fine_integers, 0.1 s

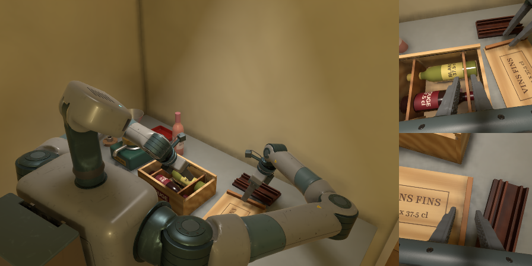R 661 -176 43, 2 32 -95, 100 -7 -1, 44. L 530 41 143, 57 -11 -82, -20 -98 0, 25. Base. Camera -282 -459 894, 76 42 -50, 50 -87 3
66143,-17644,4298,-21117,-19753,-3468,4450,53016,4101,14310,29242,-2910,9305,2549,0,0,0

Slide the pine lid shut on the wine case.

66150,-16940,2385,-21079,-19873,-3452,4450,52739,4149,15094,29277,-2893,9261,2549,-3,5,-2
